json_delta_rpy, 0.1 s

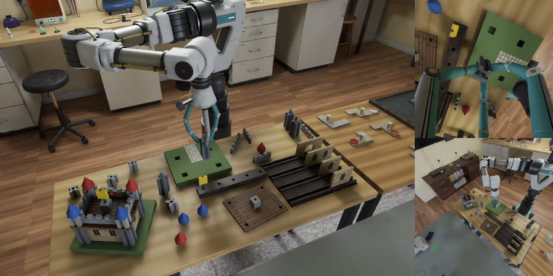R 431 -315 137, 0 1 -100, -96 30 0, 26, tips 0 -17 198, 18 9 199, -18 9 199. Base. Camera 1082 -665 720, -69 38 -61, 51 86 -4

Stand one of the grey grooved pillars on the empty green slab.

{"arm": {"position": {"x": -1.4, "y": -15.9, "z": -3.1}, "rotation": {"roll": 0.0, "pitch": 0.0, "yaw": 1.2}, "grip": 0.06}}
